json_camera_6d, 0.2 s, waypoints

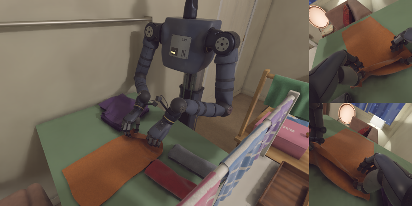R -119 170 886, 0 98 22, -68 16 -71, 30, tips 15 24 125, 21 69 125, 4 69 125, -13 70 121, -28 72 109. L -9 183 791, -15 71 69, 71 -41 58, 0, tips 18 -45 121, 22 -60 126, 3 -56 125, -13 -52 122, -28 -54 109. Base. Camera 1441, 3 -85 -53
{"right": {"position": [-0.119, 0.170, 0.886], "rotation": [0.732, 0.153, -0.664, -0.681, 0.158, -0.715], "gripper": 0.030, "thumb": [0.015, 0.024, 0.125], "index": [0.021, 0.069, 0.125], "middle": [0.004, 0.069, 0.125], "ring": [-0.013, 0.070, 0.121], "little": [-0.028, 0.072, 0.109]}, "left": {"position": [-0.009, 0.183, 0.791], "rotation": [-0.689, -0.578, 0.437, 0.708, -0.408, 0.576], "gripper": 0.000, "thumb": [0.018, -0.045, 0.121], "index": [0.022, -0.060, 0.126], "middle": [0.003, -0.056, 0.125], "ring": [-0.013, -0.052, 0.122], "little": [-0.028, -0.054, 0.109]}, "base": [0.000, 0.000, 0.000]}

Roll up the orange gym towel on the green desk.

{"right": {"position": [-0.119, 0.170, 0.886], "rotation": [0.732, 0.153, -0.663, -0.681, 0.158, -0.715], "gripper": 0.031, "thumb": [0.015, 0.024, 0.125], "index": [0.021, 0.069, 0.125], "middle": [0.004, 0.069, 0.125], "ring": [-0.013, 0.069, 0.121], "little": [-0.028, 0.072, 0.109]}, "left": {"position": [-0.012, 0.177, 0.783], "rotation": [-0.696, -0.572, 0.434, 0.707, -0.440, 0.554], "gripper": 0.000, "thumb": [0.020, -0.070, 0.107], "index": [0.019, -0.038, 0.117], "middle": [0.004, -0.047, 0.121], "ring": [-0.013, -0.051, 0.122], "little": [-0.028, -0.053, 0.109]}, "base": [0.000, 0.000, 0.000]}
